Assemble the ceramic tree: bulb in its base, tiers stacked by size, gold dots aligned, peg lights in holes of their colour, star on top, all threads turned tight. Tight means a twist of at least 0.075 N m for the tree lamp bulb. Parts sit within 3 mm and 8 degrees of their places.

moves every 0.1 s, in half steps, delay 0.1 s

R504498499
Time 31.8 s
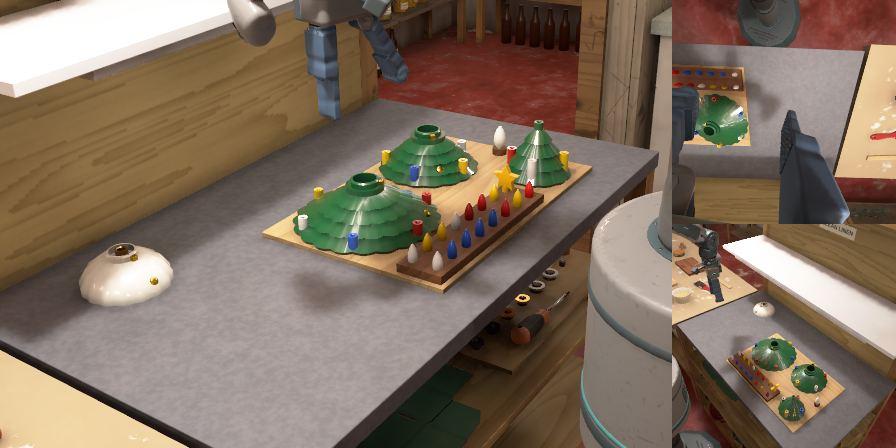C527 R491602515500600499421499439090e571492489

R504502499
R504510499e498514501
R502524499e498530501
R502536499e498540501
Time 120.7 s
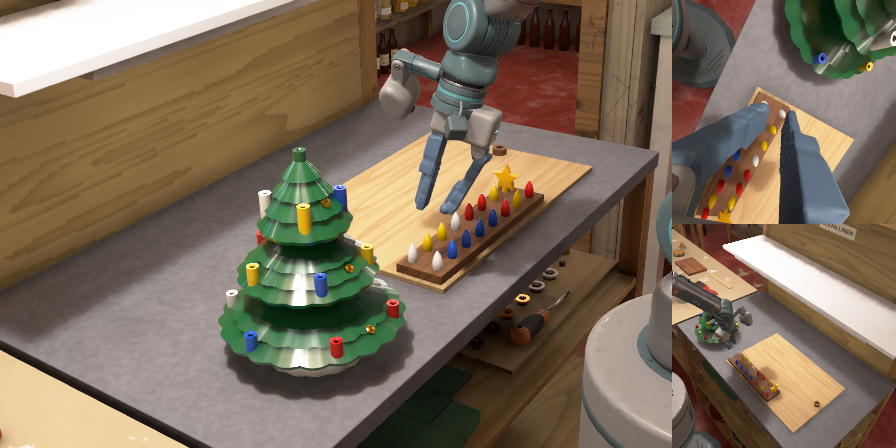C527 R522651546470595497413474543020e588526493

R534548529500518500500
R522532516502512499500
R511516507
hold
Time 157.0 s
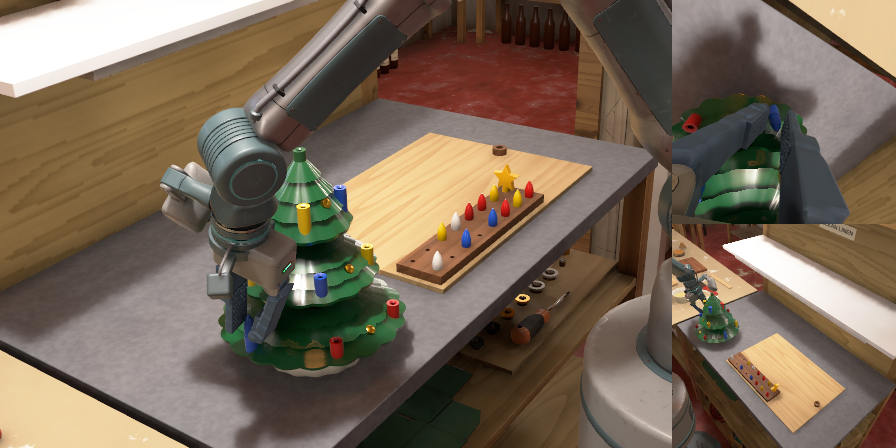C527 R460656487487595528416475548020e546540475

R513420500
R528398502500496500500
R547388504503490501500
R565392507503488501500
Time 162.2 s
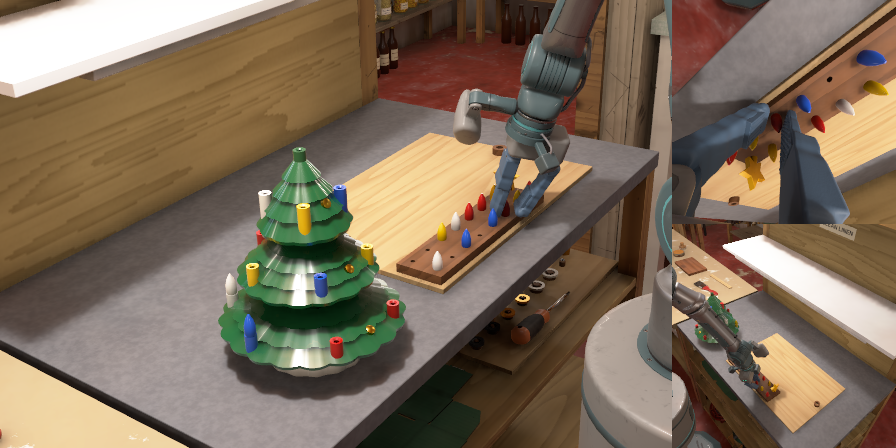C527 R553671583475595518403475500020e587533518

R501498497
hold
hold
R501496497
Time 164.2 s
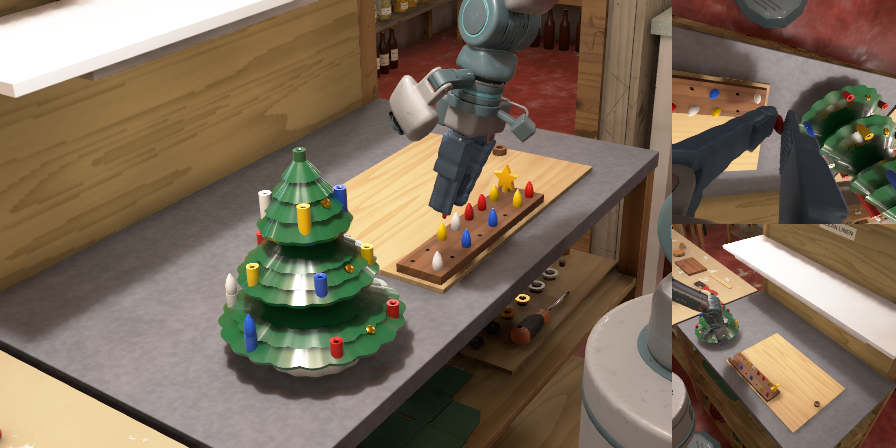C527 R522643527472596491443476422011e597524482

R444502394497450503500
R447508399497452503500
R456518413496458501500
R463524430498466501500
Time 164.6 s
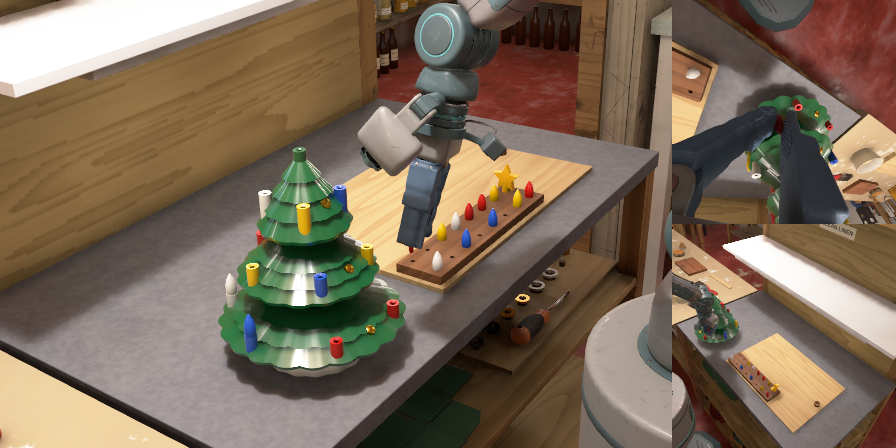C527 R511645508476595483470476408011e594525483

R477528453499478503500
R490528474497488503500
R496518489
R501508496
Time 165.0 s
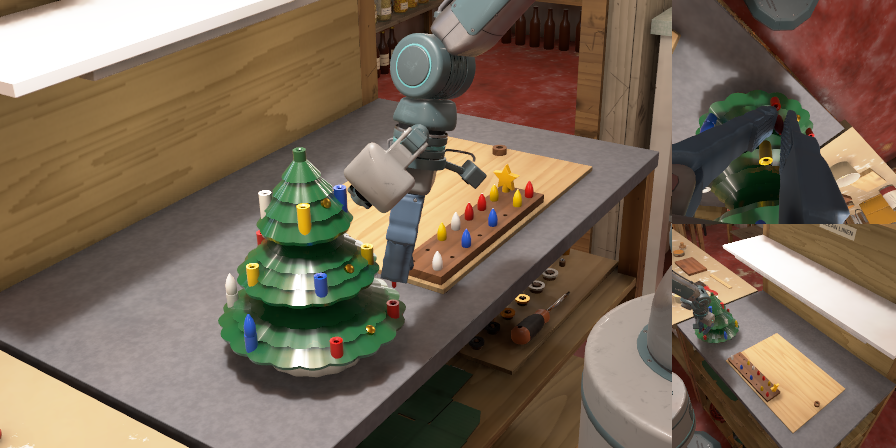C527 R506651499478595479483475405011e587525485

R502500499
hold
hold
hold
hold
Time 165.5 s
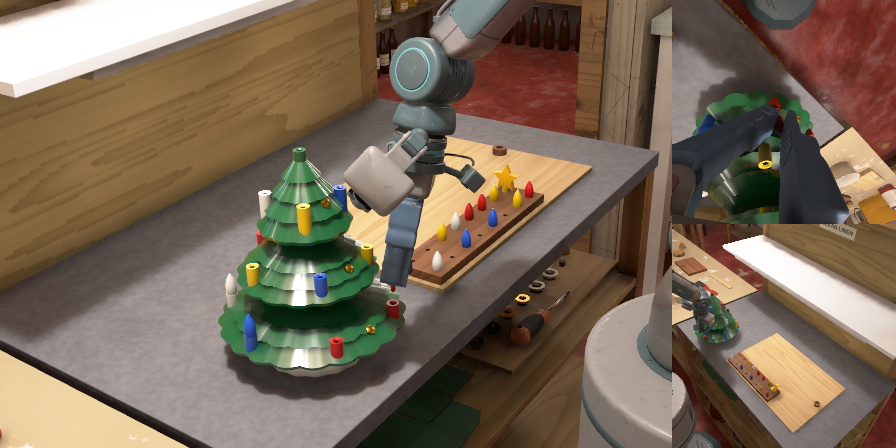C527 R506651499478595478483474405011e585526486

R504498499
R504498501
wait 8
R501506497
R501514496
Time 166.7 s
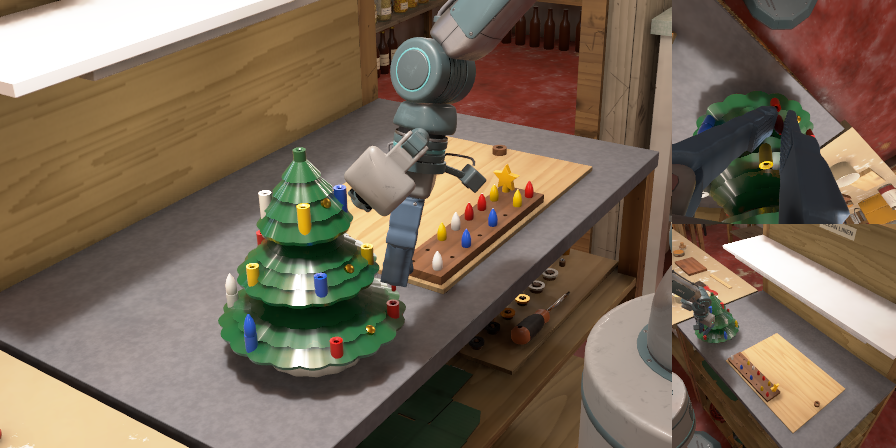C527 R506652499478595478483474405011e585526486

R501520496
R501520497
R501518497
R504514499
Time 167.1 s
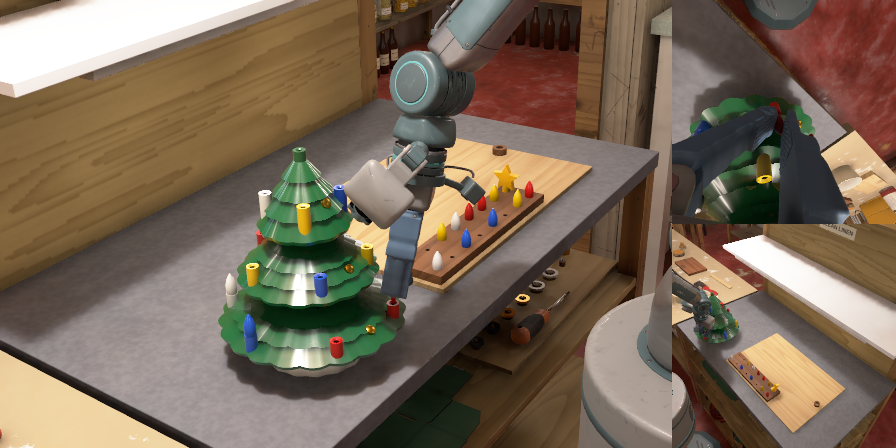C527 R506656499478595478483474405011e581526487

R504506499
hold
hold
R502498499500500500509
hold
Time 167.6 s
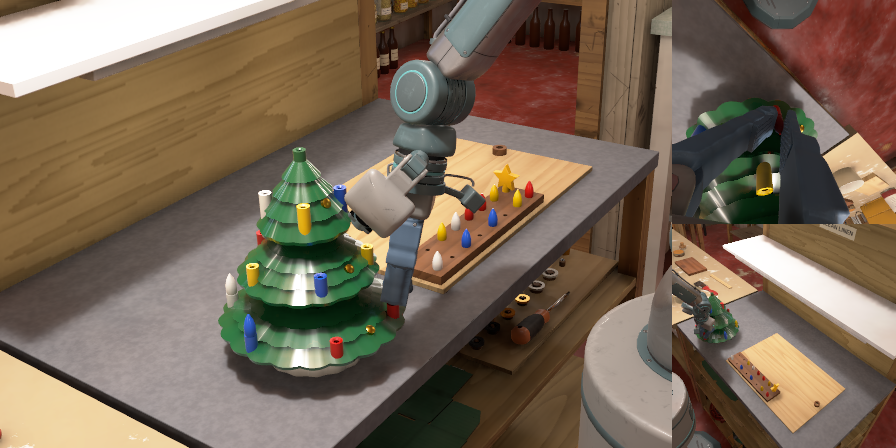C527 R506658499478595478483474405011e580527488

hold
hold
R504492499
R503484497
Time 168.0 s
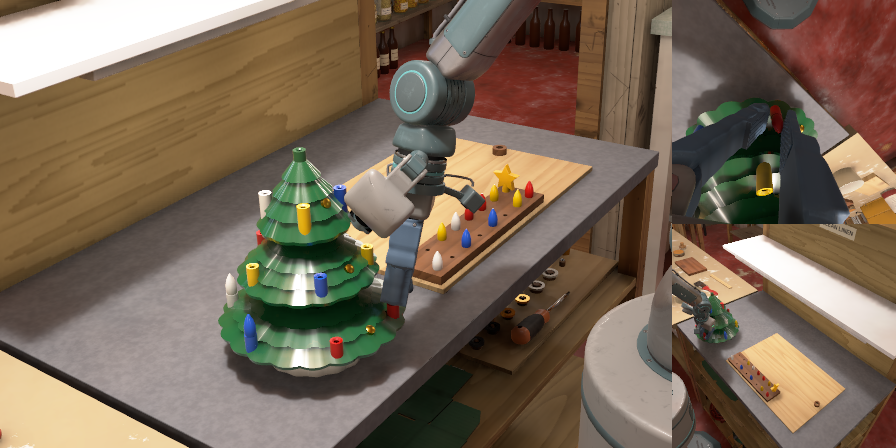C527 R506658498478595478483474405020e581527487

R501470497
R501454497
R507446508500496500500
R515452527499492498500
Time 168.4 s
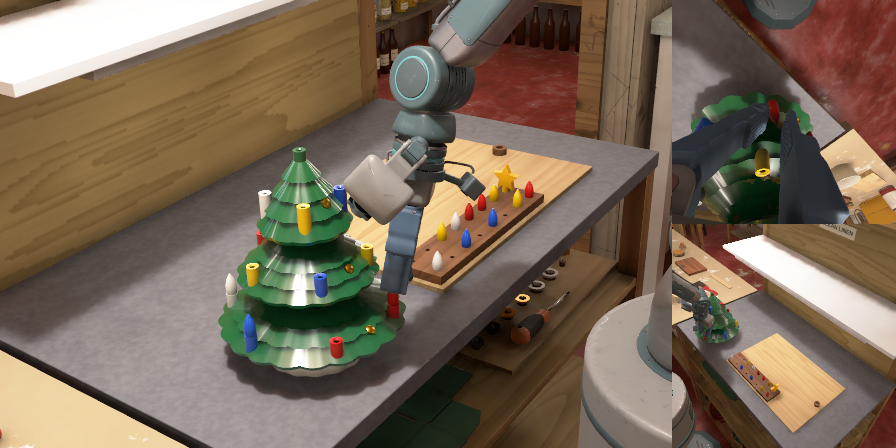C527 R506650498478595478484474405020e587525485

R524466551499484496500
R533478573500476494500
R542490587500472494500
R545496591500470492500
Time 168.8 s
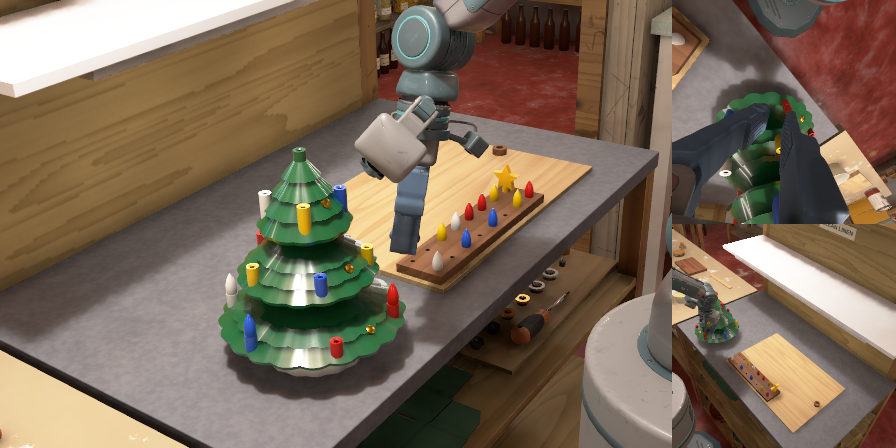C527 R512644511483595475496474403020e587525488

R543506589500472492500
R536514583502474493500
R537524585502472493500
R542530594502470493500
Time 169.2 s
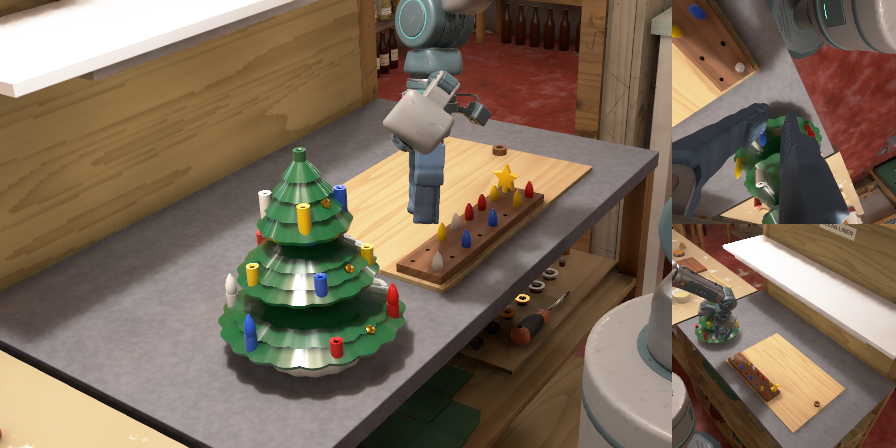C527 R520646530493596472515474405020e581528498

R545534603504468492500
R546534607504466492500
R546534605504466492500
R546536605506466492500
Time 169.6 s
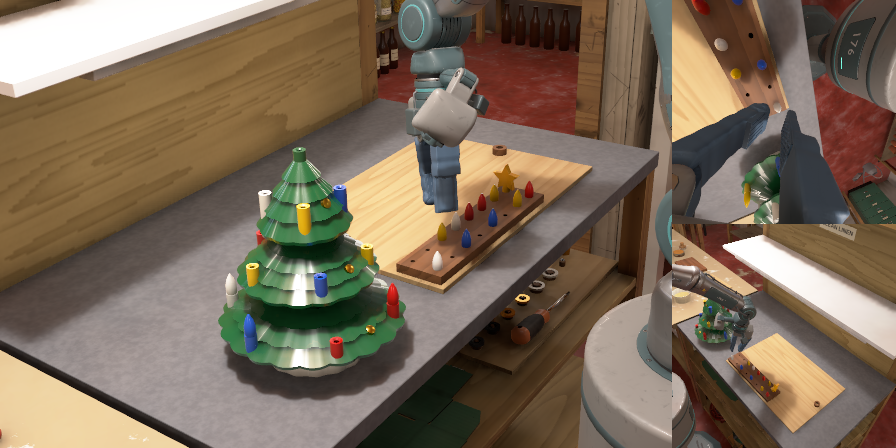C527 R530653553504596473537473411020e574534513

R544534599506468494500
R538530587505472494500
R530526568505478494500
R519522547505484496500
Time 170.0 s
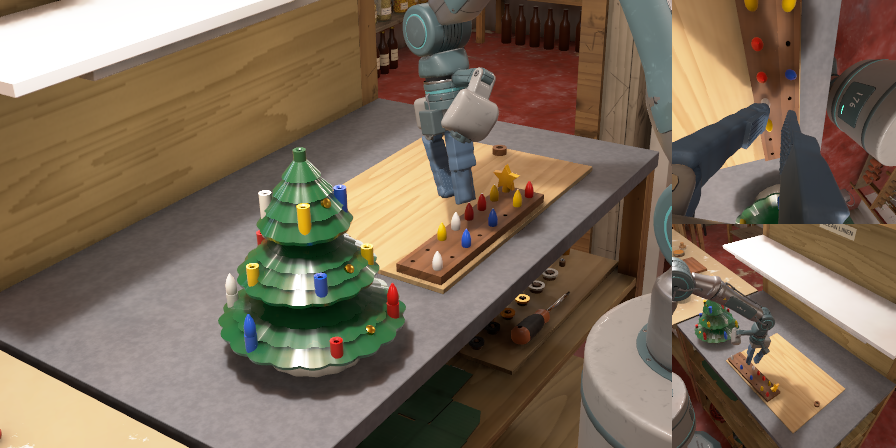C527 R539660573513596477554473420020e571540525

R511514528504490499500
R505506511
hold
hold
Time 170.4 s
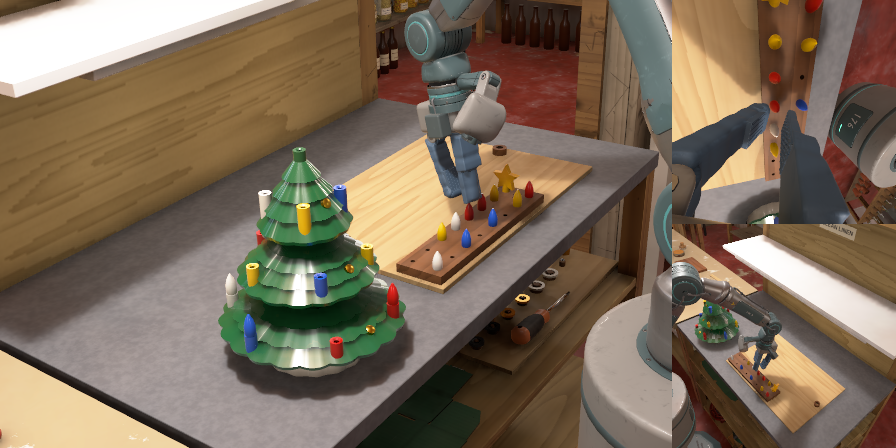C527 R541663579515597479559474423020e570542528

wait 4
R499498498
hold
hold
R501498497
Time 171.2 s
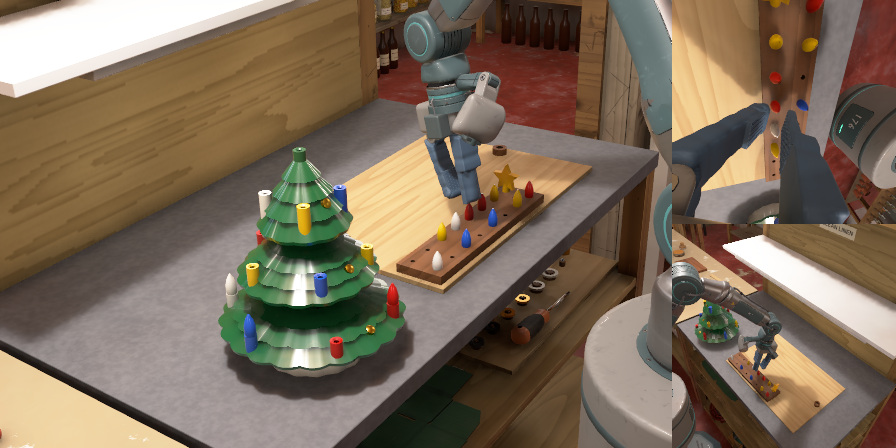C527 R541663579516597479559474423020e570542528

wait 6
R501506496
R500514494
R502522493
R503528495
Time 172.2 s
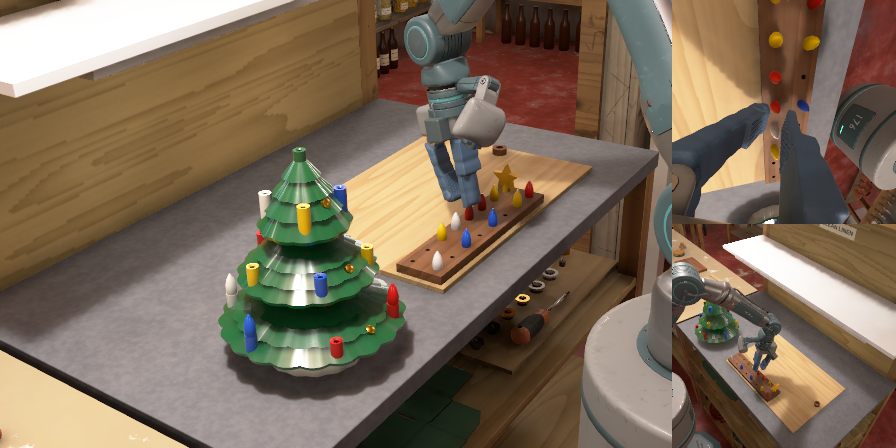C527 R541666578516597479559474423020e569543529

R501528497
R498522501
R498510501
R500502500500500500490
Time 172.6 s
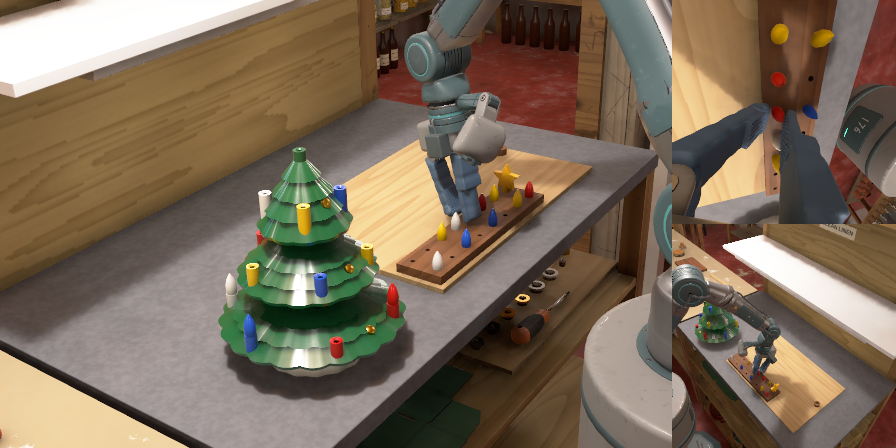C527 R541672578516597479559474423020e568545531

hold
hold
hold
R499496498
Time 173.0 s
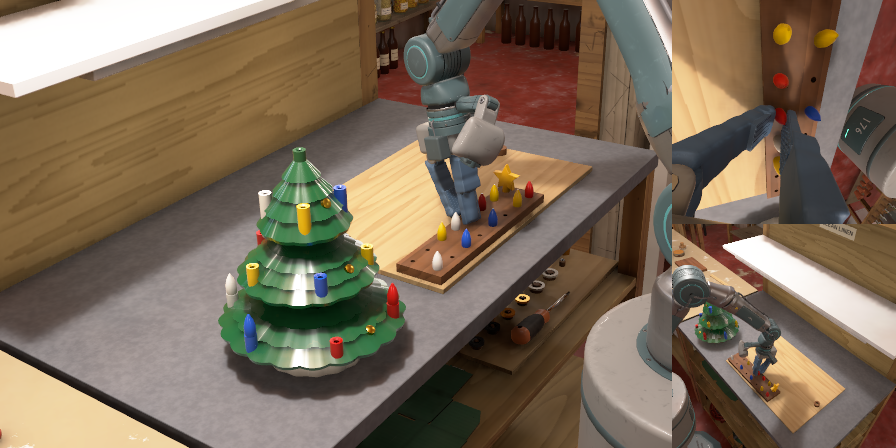C527 R541672578516596479559474423013e568545532

R499488498500500500497
R499476498502500499497
R500464492502498499497
R497454482500492500497
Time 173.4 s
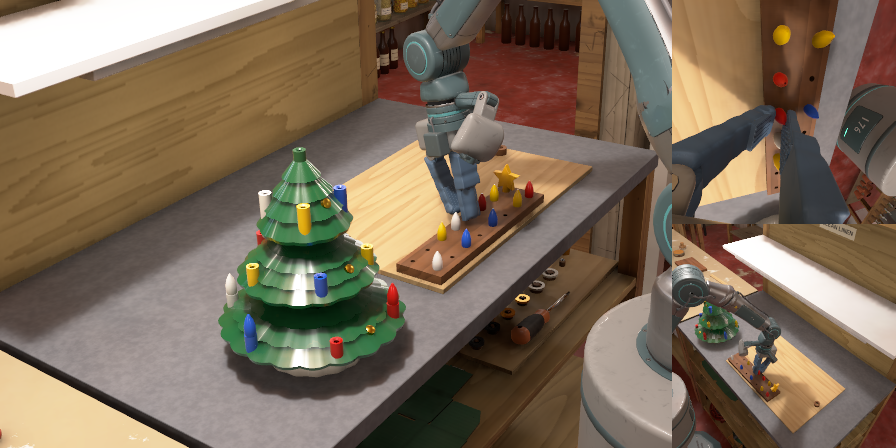C527 R540670578516597479559474423013e568544530

R490446461502482499497
R485444438504474499497
R477446415506464498497
R471452402506456498497
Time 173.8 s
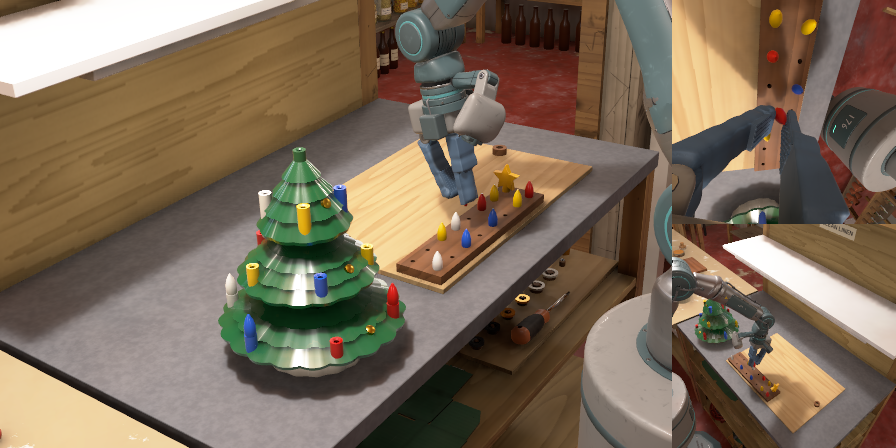C527 R538657568519597485570476433013e571535515

R469458394504454501505
R468462393503454501500
R468464393503456501500
R466468393501456502500
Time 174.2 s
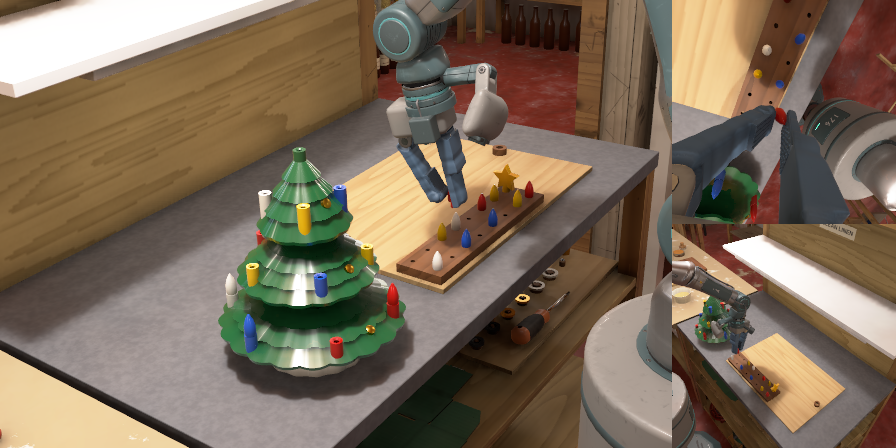C527 R530649545523597497589478460013e577529497

R464470392499458503500
R463472390496458501500
R463476388496460501500
R461478389494460502500
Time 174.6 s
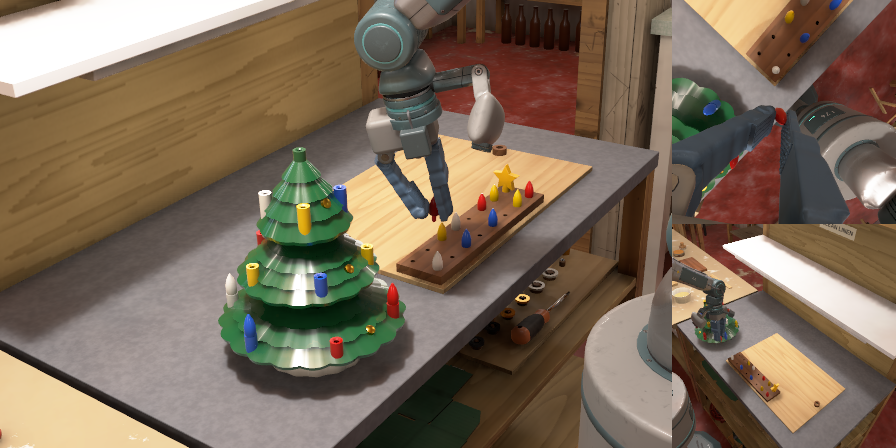C527 R523643524522598505597479486013e581527488

R459480389494460500500
R456482392494460500500
R444488396494458500500
R438494404493454498500
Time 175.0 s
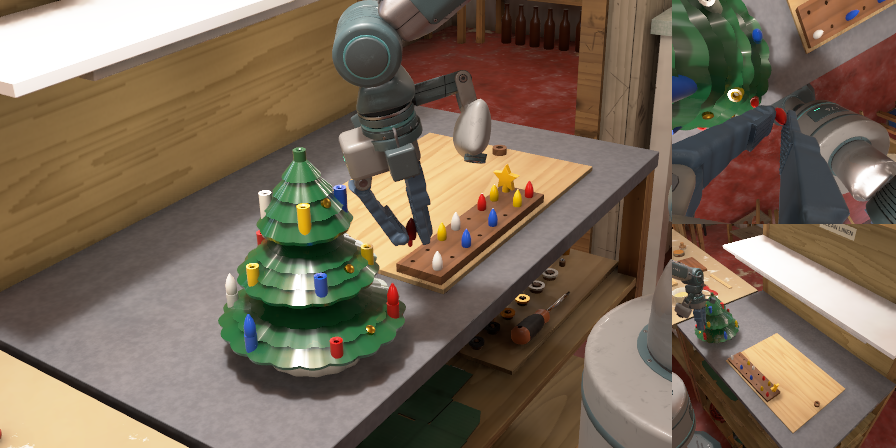C527 R512639498519598510596479521013e580526481

R430506425494456495500
R428520449498460492500
R435538468498466492500
R449552476499474496500
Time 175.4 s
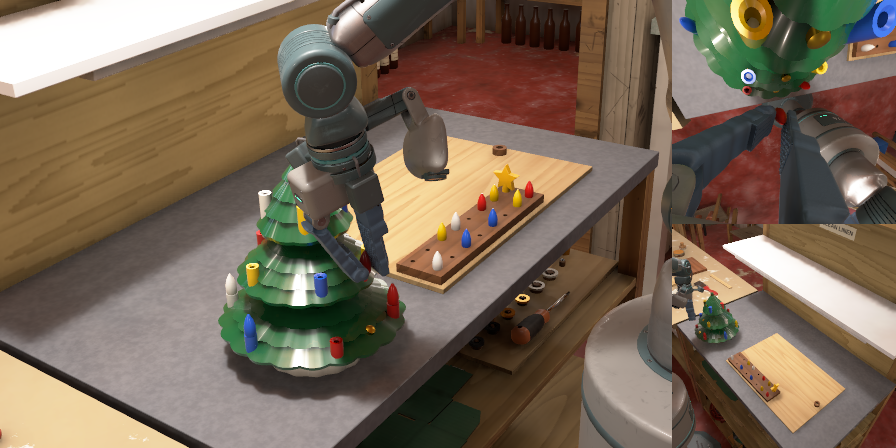C527 R499640484520597513585476547012e568529478

R471550486500484500500
R488540495500492500500
R498522501
hold
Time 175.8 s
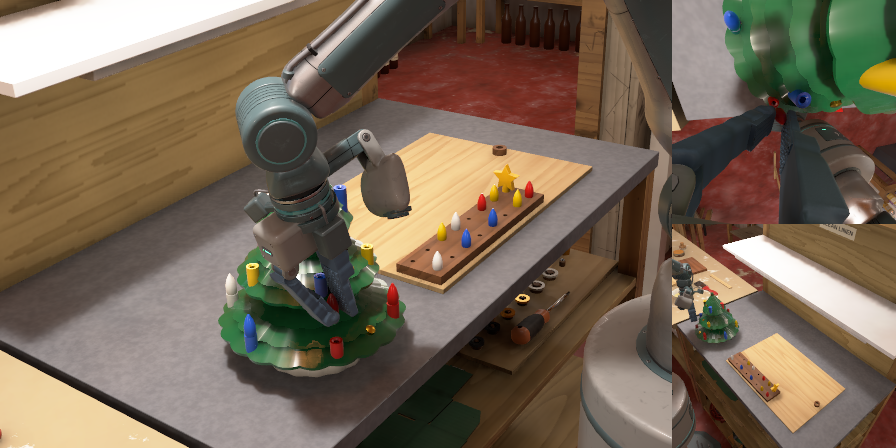C527 R491652481521596516576473559012e555535476

R502500499
hold
hold
hold
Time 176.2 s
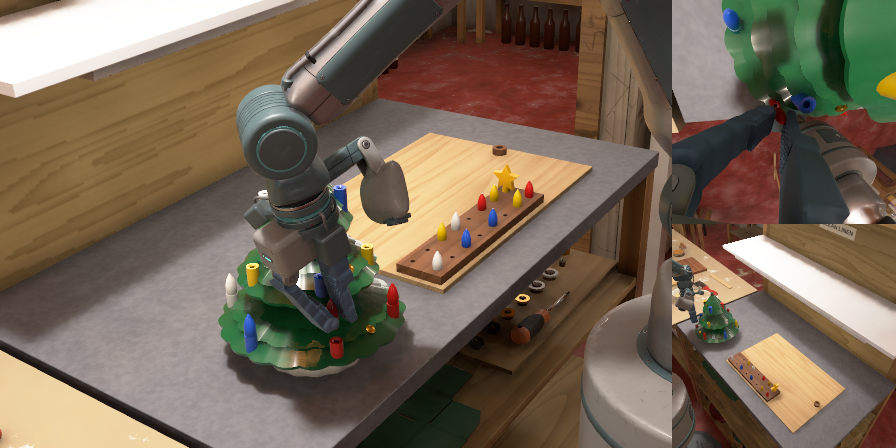C527 R491652481521597516577474559012e555535476

hold
hold
R504496501
hold
hold
R504498501
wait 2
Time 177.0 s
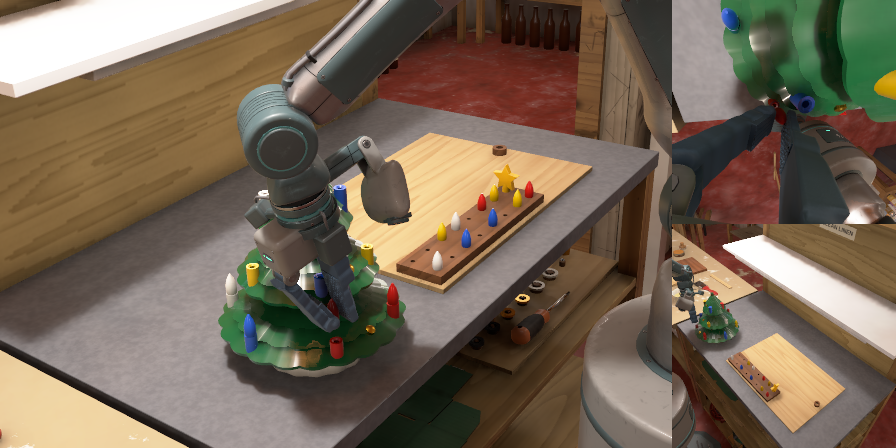C527 R491652481521596516577474559012e556535476

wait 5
R504506499
R504514499
R504518499
R504518499
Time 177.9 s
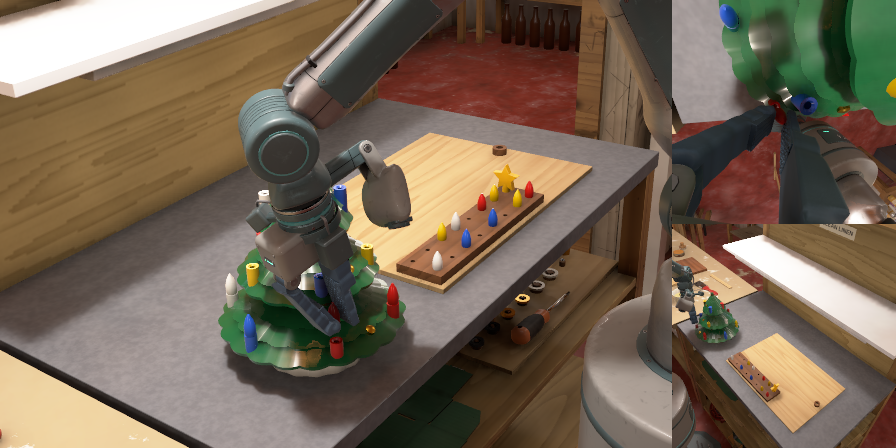C527 R491654481521596516577474559012e555535476

R504518499501500502500
R504514499
hold
R502500499
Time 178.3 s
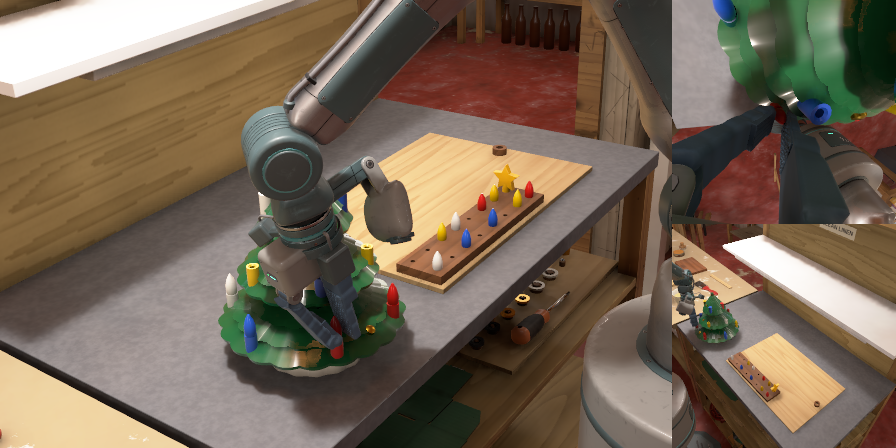C527 R492658481521597516577474559012e553536476

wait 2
R504498499500500500510
R504498499500500500507
hold
R503496501
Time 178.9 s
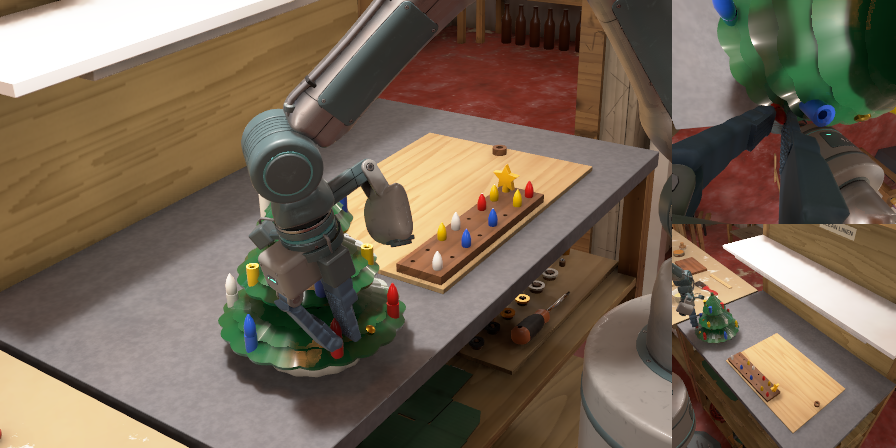C527 R492659481521597516577474559013e552536476

hold
R504488501
R504476501
R504456501
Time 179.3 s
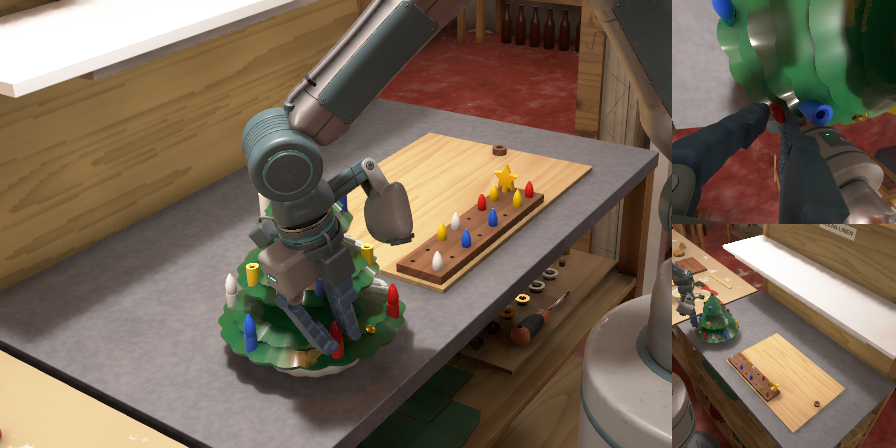C527 R492658481521597516577474559020e553536476

R505440503
R514428510501506502500
R527424521502514506500
R549438535505524509500
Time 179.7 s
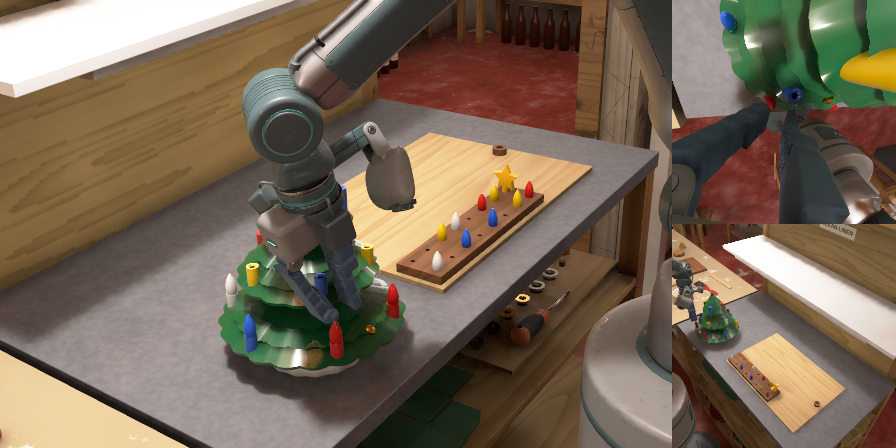C527 R493646482520597516578474557020e561532477

R568458550507532508500
R576478568507540508500
R576492583509546508500
R567502594506548505500
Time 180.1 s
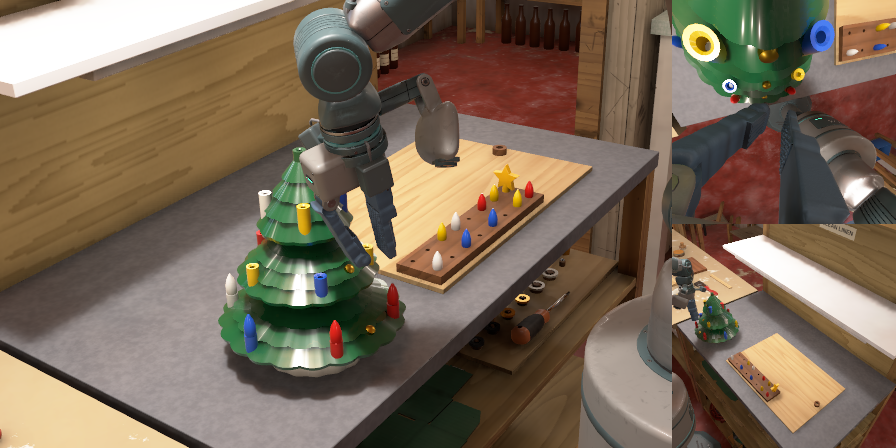C527 R506636493517597515591479537020e578527480

R553510603503548501500
R540518609499546498500
R532524609499544496500
R530530608496544495500
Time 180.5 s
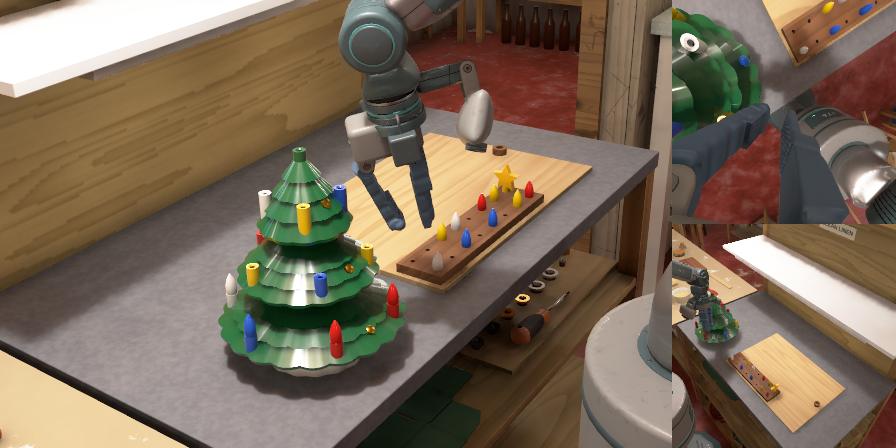C527 R517639515520598510598480502020e582526485

R529536606497546497500
R528542604497546497500
R528546602496544499500
R527550599496544499500
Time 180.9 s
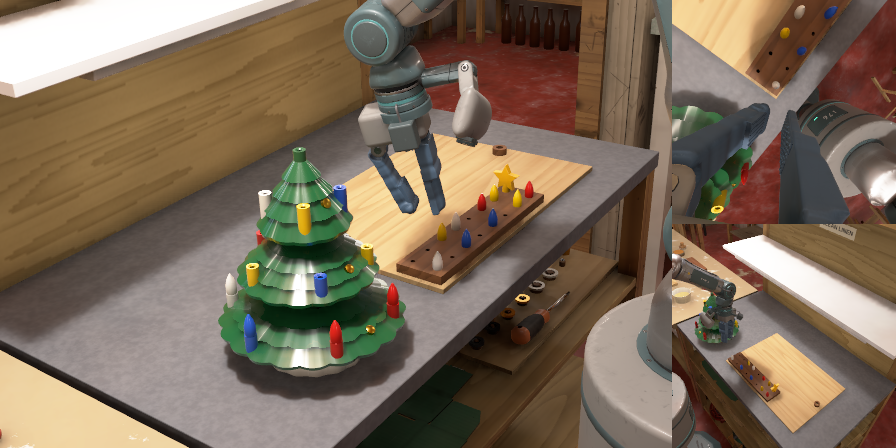C527 R524648541524597496591476466020e572531501

R527552594496542499500
R524548583498538501500
R521542567498530501500
R515532548498522501500
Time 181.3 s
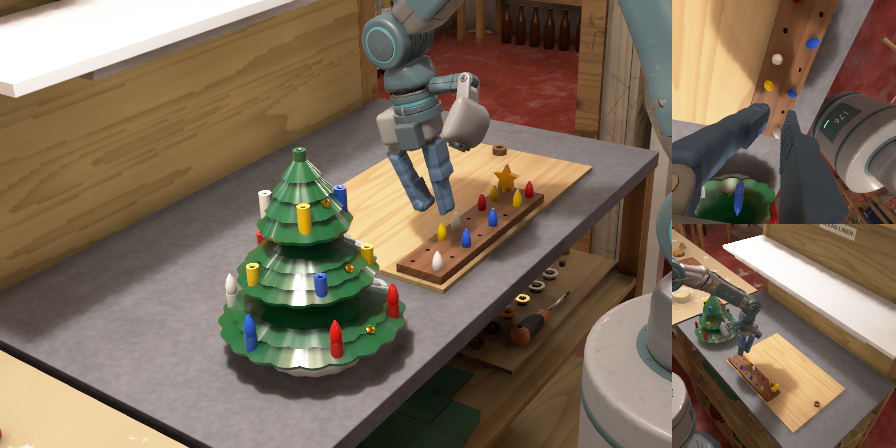C527 R530659560521597485577475441020e567537516

R510524531500514500500
R505514515
R501506504502502499500
hold
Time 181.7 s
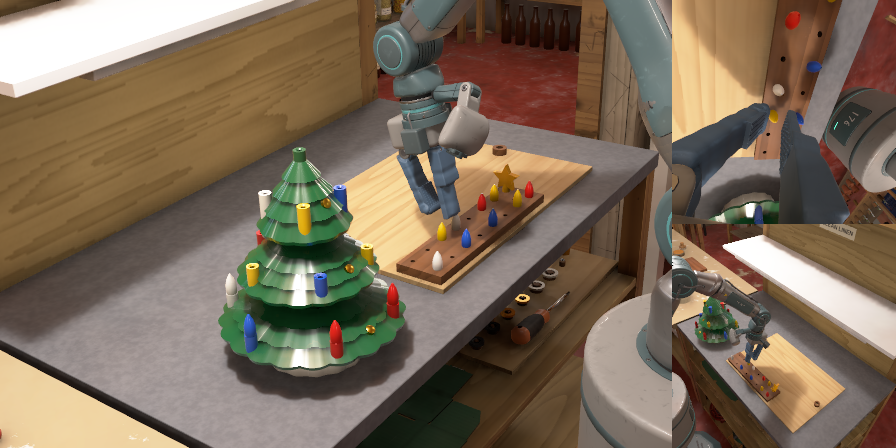C527 R531663566519596482571474435020e566540521

hold
R502498499501500502500
hold
hold
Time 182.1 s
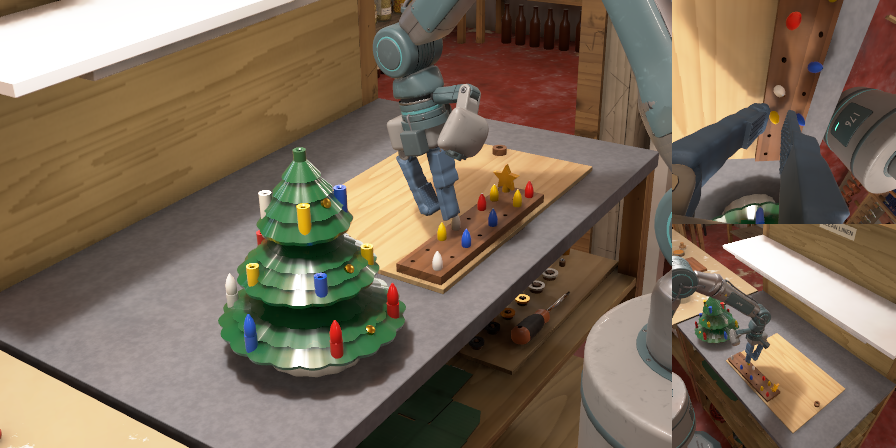C527 R531664566519597483571474435020e566540521

hold
hold
R499498498
R499498496
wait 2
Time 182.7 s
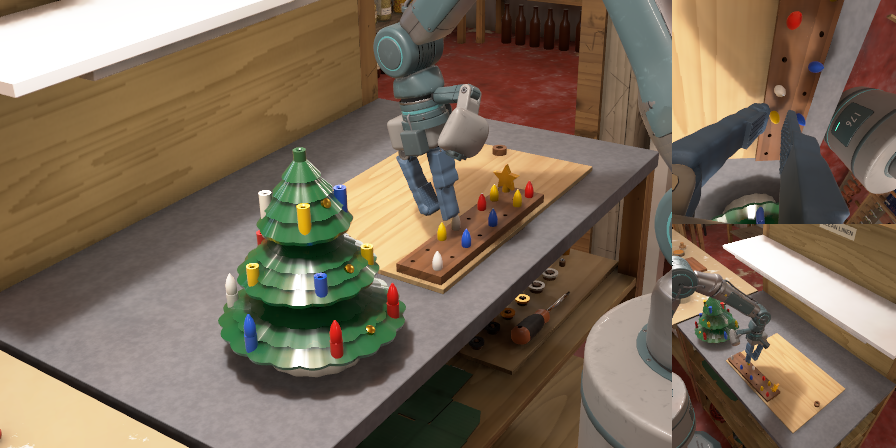C527 R531664566519597483571474435020e566540521

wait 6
R503504497
R506512494
R508522493
R506528494
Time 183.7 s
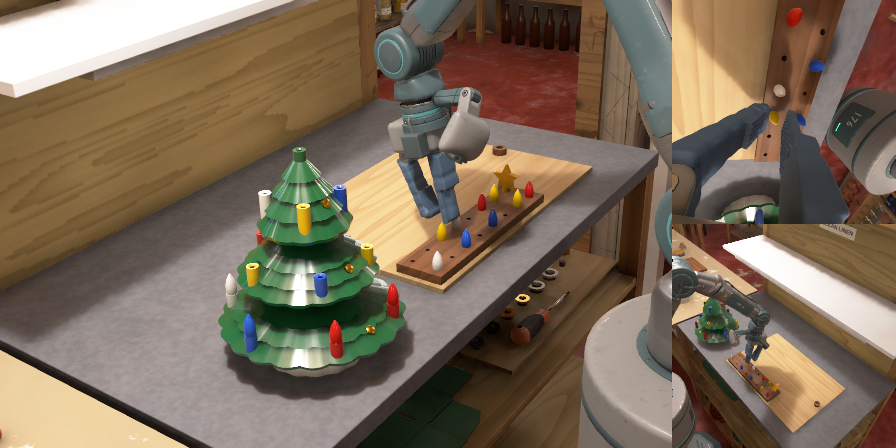C527 R531665566519597483571474435020e565540521

R501528497
R499522498
R500512500
R500502500500500500490
